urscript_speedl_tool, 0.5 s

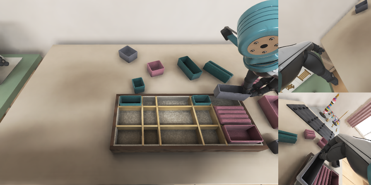R 325 301 227, 7 100 0, 100 -7 0, 0, tips 16 41 124, 20 55 125, 5 52 125. L -427 268 253, 0 100 0, 0 0 -100, 96, tips 15 12 123, 21 -106 124, 4 -106 125. Base. Head 0 54. Camera 394, 0 81 59, 100 0 0

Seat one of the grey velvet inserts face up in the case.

speedl(in_tool([-0.001, -0.006, 0.026, 0.04, -0.07, -0.34]), a=5) # right
rq_move(255) # right
set_thumb([0.000, 0.000, 0.000]) # right
set_index([0.000, 0.000, 0.000]) # right
set_middle([0.000, 0.000, 0.000]) # right
speedl(in_tool([0.000, 0.000, 0.000, 0.00, 0.00, 0.00]), a=5) # left
rq_move(0) # left
set_thumb([0.000, 0.000, 0.000]) # left
set_index([0.000, 0.000, 0.000]) # left
set_middle([0.000, 0.000, 0.000]) # left
set_base([0.000, 0.000, 0.000])
set_head([0.00, 0.00])
